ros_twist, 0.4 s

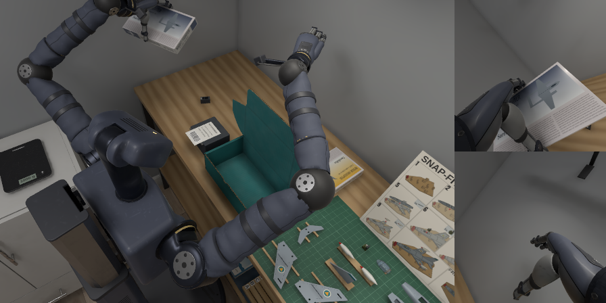R 697 6 1231, 62 28 -73, 67 30 68, 96, tips 15 -12 123, 21 106 124, 4 106 125, -13 107 122, -28 104 102. L 464 465 1228, 36 10 -93, -90 -23 -38, 96, tips 15 26 115, 21 -119 115, 4 -119 117, -13 -119 114, -28 -112 97. Base. Camera -81 -515 1837, 42 49 -76, 75 -66 -1

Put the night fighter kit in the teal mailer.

right_twist: {linear: {x: 0.001, y: -0.001, z: 0.002}, angular: {x: 0.00, y: 0.00, z: 0.00}}
right_gripper: {position: 0.096}
right_thumb: {thumb_x: 0.000, thumb_y: 0.000, thumb_z: 0.000}
right_index: {index_x: 0.000, index_y: 0.000, index_z: 0.000}
right_middle: {middle_x: 0.000, middle_y: 0.000, middle_z: 0.000}
right_ring: {ring_x: 0.000, ring_y: 0.000, ring_z: 0.000}
right_little: {little_x: 0.000, little_y: 0.000, little_z: 0.000}
left_twist: {linear: {x: 0.001, y: -0.001, z: 0.000}, angular: {x: 0.00, y: 0.00, z: 0.00}}
left_gripper: {position: 0.096}
left_thumb: {thumb_x: 0.001, thumb_y: 0.003, thumb_z: 0.000}
left_index: {index_x: 0.000, index_y: 0.000, index_z: 0.000}
left_middle: {middle_x: 0.000, middle_y: 0.000, middle_z: 0.000}
left_ring: {ring_x: 0.001, ring_y: 0.004, ring_z: 0.003}
left_little: {little_x: 0.000, little_y: 0.000, little_z: 0.000}
cmd_vel: {linear: {x: 0.000, y: 0.000}, angular: {z: 0.401}}
